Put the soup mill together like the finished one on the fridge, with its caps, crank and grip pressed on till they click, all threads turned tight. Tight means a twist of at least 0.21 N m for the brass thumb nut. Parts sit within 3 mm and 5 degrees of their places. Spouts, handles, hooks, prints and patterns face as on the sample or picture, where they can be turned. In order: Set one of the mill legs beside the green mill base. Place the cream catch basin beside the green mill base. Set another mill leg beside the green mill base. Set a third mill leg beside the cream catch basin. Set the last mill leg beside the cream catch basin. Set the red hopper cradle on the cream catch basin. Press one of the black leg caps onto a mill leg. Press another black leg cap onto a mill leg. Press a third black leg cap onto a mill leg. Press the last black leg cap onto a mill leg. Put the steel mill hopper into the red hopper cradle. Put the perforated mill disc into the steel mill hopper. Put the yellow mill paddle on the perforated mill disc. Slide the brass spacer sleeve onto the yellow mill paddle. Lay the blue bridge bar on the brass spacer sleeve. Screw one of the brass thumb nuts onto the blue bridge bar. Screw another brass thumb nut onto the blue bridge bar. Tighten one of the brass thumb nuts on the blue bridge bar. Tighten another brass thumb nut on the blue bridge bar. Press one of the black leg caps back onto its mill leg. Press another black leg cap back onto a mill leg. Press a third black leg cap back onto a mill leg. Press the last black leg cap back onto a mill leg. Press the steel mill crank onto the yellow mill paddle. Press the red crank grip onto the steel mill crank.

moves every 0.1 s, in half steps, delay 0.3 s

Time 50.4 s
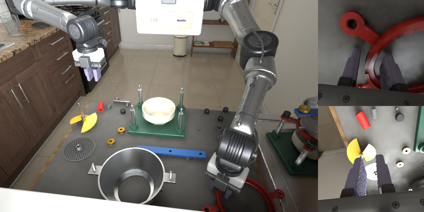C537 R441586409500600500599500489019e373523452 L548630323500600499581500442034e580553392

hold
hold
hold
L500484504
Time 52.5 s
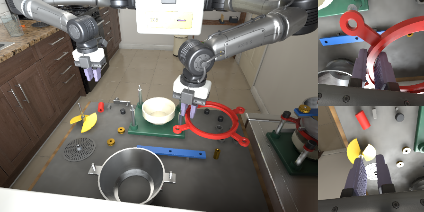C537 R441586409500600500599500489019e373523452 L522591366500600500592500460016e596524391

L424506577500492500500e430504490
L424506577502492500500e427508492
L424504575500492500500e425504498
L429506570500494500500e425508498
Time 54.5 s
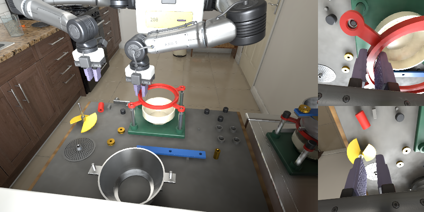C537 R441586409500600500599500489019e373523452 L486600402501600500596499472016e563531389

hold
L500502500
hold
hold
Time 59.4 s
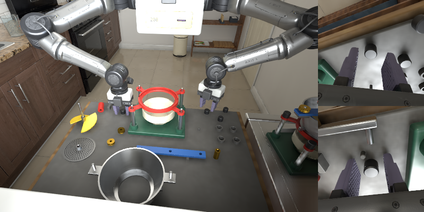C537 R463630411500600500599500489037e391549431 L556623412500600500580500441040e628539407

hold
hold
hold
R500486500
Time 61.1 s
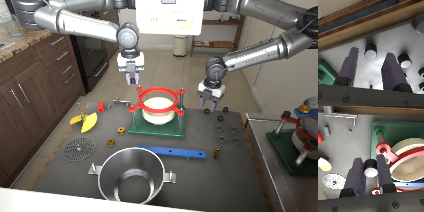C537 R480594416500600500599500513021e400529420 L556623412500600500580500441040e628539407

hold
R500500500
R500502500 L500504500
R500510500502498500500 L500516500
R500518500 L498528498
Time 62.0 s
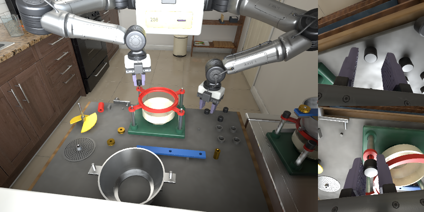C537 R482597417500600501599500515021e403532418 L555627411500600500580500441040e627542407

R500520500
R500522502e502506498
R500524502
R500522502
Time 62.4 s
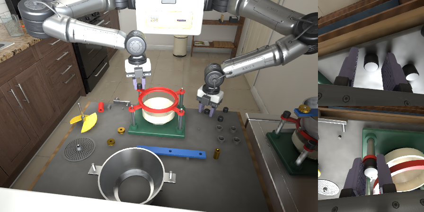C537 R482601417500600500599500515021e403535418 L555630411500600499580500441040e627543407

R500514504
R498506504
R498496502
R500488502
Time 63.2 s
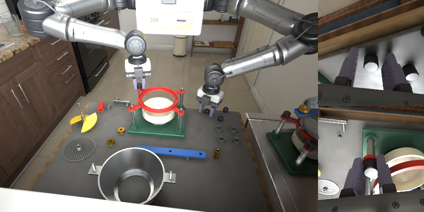C537 R482599417500600500599500515021e403533418 L555630412500600499580500441040e627544407

R500508500500500498513
R500508500
hold
hold
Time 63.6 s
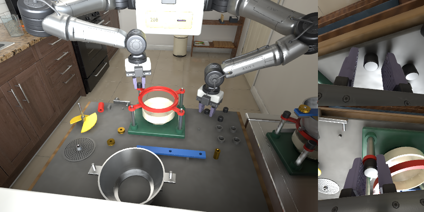C537 R482600417500600500599500515021e403533418 L555630411500600499580500441039e627543407

hold
hold
hold
hold
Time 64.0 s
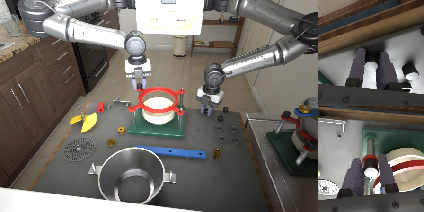C537 R482601417500600500599500515034e403534418 L555630411500600499580500441021e627543407

R500486500 L500484500
R498470498 L500464500
R489450489 L500436500e512456501
R475438479 L500412498e514442502
R455454457 L496400496e512436503
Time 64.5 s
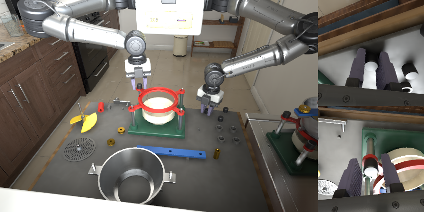C537 R482598417501600500599499515034e403532418 L556627412500600499580500441021e628541407

R437480439 L487398495
R426492432 L468402487
R424496430 L448414482
R424496430 L424438472
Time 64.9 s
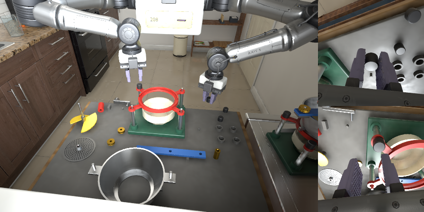C537 R475588410501600500599499515034e395525424 L555608411500600499580500441021e630528407

R426496430 L410464466e412470449
R426496430 L401486465
R428496432 L399498463
R430498433e493494509 L399508463
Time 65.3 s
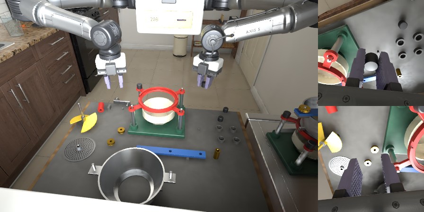C537 R459587394501600501599499515034e387524432 L542591406500600499580499441021e617519399

R435498439498500502500 L399508463
R450498453 L399508463
R469498471 L399510463e403514483
R487500487 L401510463e404512489
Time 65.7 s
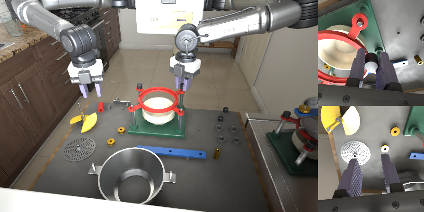C537 R443586379501600501599499515034e385523434 L520591398501600500580499441021e595521391

L401510461500500502500e407514494
L403510463e407518498
L410508466e414520504
L431506474e432514506
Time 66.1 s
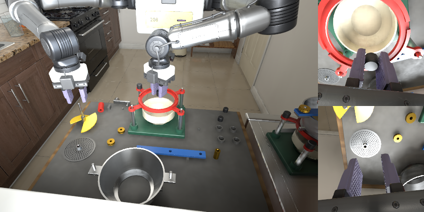C537 R437586374500600500599500515034e385523435 L498593390500600500580500441021e573524388

L458504483
L481502490
L496502496
hold
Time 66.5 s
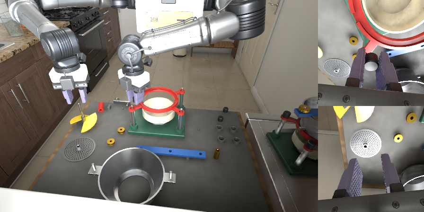C537 R437586374500600500599500515034e385524435 L480594384500600500580500441021e558527389

hold
L502510498
L502518498
L500522500
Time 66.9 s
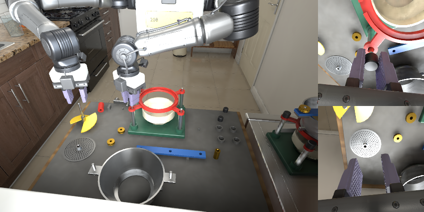C537 R437586374500600500599500515034e385524435 L479595383500600500580500441021e558527389

L500520500
L500520500
L500520500
L500520500
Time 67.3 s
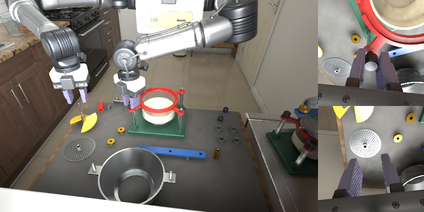C537 R437586374500600500599500515034e385524435 L479599383500600500580500441021e557530389

L502524502
L502524502
L504522504
L504514504500500498500
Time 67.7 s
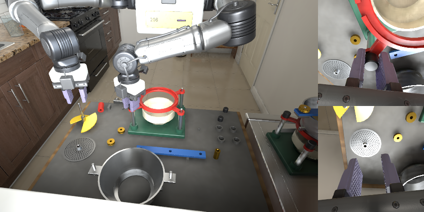C537 R437586374500600500599500515034e385523435 L478601382499600500580500441021e557531389

L504506504
L502498502
L502490502
L502488500
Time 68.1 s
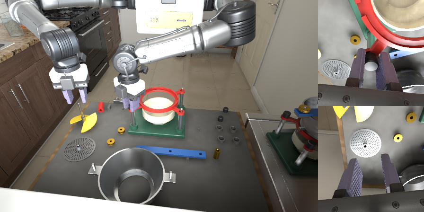C537 R437586374500600500599500515034e385524435 L479601383500600500580500441021e557531389

hold
hold
hold
L500504500
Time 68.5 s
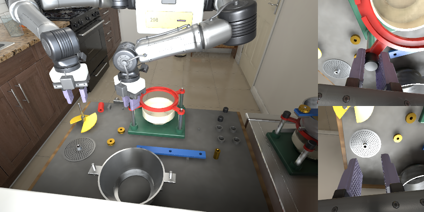C537 R437586374500600500599500515034e385524435 L479599383500600500580500441021e557531389

L500510500500500500513e496498500
hold
hold
hold
hold
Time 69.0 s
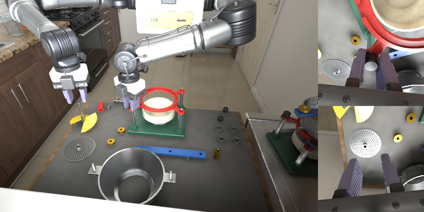C537 R437586374500600500599500515034e385523435 L479601383499600500580500441021e557530389

hold
hold
hold
L500486500
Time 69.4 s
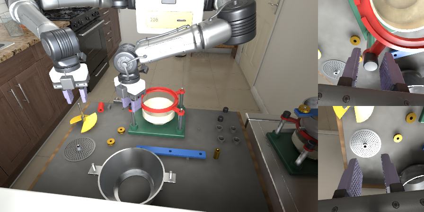C537 R437586374500600500599500515034e385524435 L479600383500600500580500441034e557530389

L504468502500500500506
L525450503500494500500
L547444507500488500500
L576466514500486498500
L599496519502486498500e596480497
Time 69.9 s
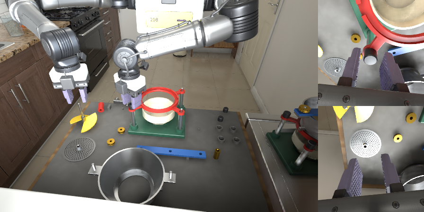C537 R437586374500600500599500515034e385524435 L481594383500600500581500442034e560527389

L609510520502486500500
R500500500 L609512520500486500500
L609512520500486500500
L609512520500486500500e603494521
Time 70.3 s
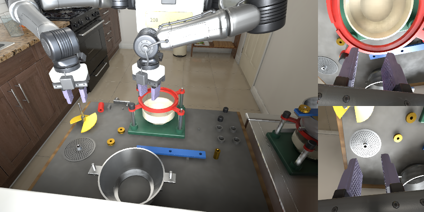C537 R437586374500600500599500515034e385524435 L501590387500600500587500451040e579522388

L609512520502486500500
L609512520502488500500
L609514522500488498500
L609514520500486498500
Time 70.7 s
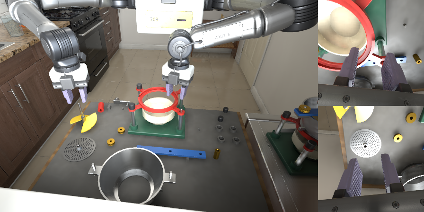C537 R437586374500600500599500515034e385523435 L524593391499600499592500461040e602521393

L607520518502484500500e597508558
L601532519502484500500e591512560
L591550518500484500500e575526556
L576570516500484500500e556534548
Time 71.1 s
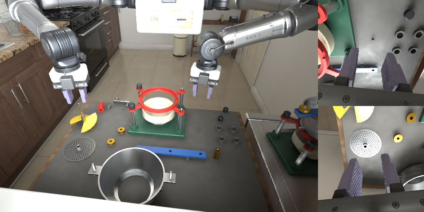C537 R437586374500600500599500515034e385523435 L548596396500600500596500471040e625523404

L555588510500484498500e531542529
L535590506500484498500e511546513
L516574502500488500500e498538502
L506548501500494500500
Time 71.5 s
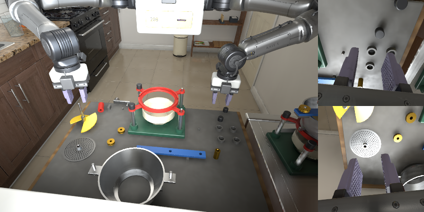C537 R437586374500600500599500515034e385523435 L565611399500600500598500483040e638530414

L502522500
L500506500
hold
hold
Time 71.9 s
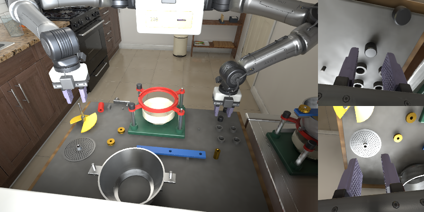C537 R437586374500600500599500515034e385523435 L568623399500600500599500488040e637536414

L498514498500498500500
L498530498
L500534500
L500528500
L500514500
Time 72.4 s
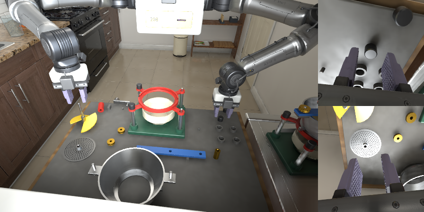C537 R437586374500600500599500515034e385523435 L567625399500600500599500489040e636538414

hold
L500500500
L500500500500500500460
hold
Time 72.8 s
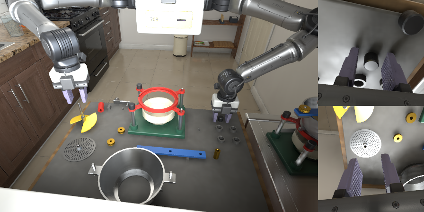C537 R437586374500600500599500515034e385523435 L567630399500600500599500489040e635540413

L500500500
hold
hold
hold
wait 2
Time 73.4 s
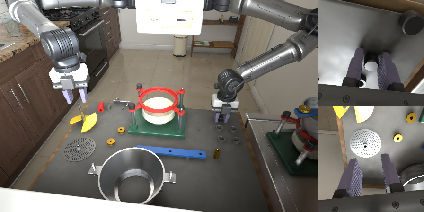C537 R437586374500600500599500515034e385523435 L567630399500600500599500489021e635540413

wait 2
L500486500500498500500
L496470498500496500500
L483448492500490500500e499474494
L468434483500484500500e486470483
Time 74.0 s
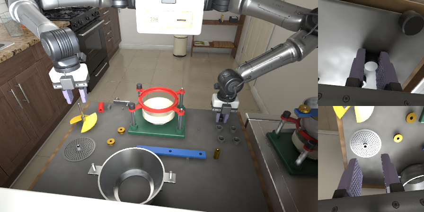C537 R437586374500600500599500515034e385523435 L567628399500600500599500490021e636540414

L447432474500480500500e468472469
L432440469500480500500e453478459
L426444466500480500500e445478456
L426446464500480500500e439476457
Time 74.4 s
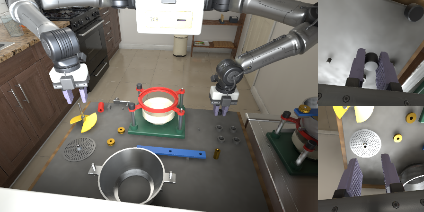C537 R437586374500600500599500515034e385523435 L561615396500600500600500501021e633534410

L426444464500480500500e441472460
L426444464500480500500
L426446464500482500500
L426448466500482502500
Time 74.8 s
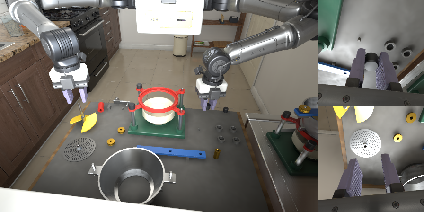C537 R437586374500600500599500515034e385523435 L544603388500600500599500516021e620529401

L428460468500478502500
L436480471500478500500
L460506482500484500500
L483522492498490500500
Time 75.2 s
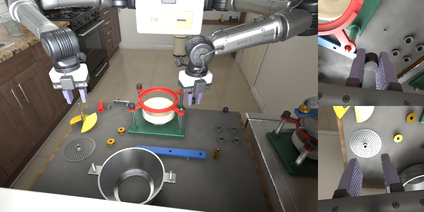C537 R437586374500600500599500515034e385523435 L528592380500600500595500531021e606525394

L498518498498494500500e494506497
L502506500e498496500
hold
hold
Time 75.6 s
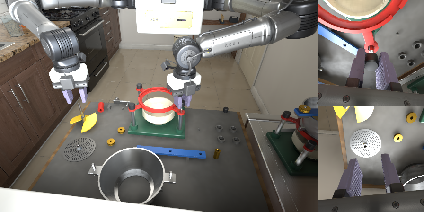C537 R437586374500600500599500515034e385523435 L522595378500600500592500540021e600526392

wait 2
L500510502
L500518502502500500500
L498520502
L498520500
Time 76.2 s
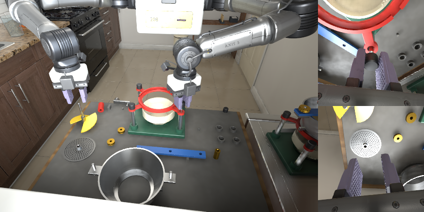C537 R437586374500600500599500515034e385523435 L523595378500600500592500540021e600526392

L500520500
L500522500
L500520500
L502524502
